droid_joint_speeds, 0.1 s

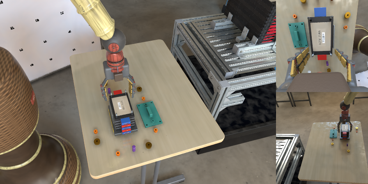R joints 7 23 41 89 0 27 79, 564 -66 807, 1 0 -100, -100 -7 -1, 98. Torso joints 238. Camera 512 -713 1538, 14 66 -74, 98 -20 1

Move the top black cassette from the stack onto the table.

[0.01, 0.03, -0.01, -0.02, -0.01, 0.02, 0.09, 0.48, 0.000]
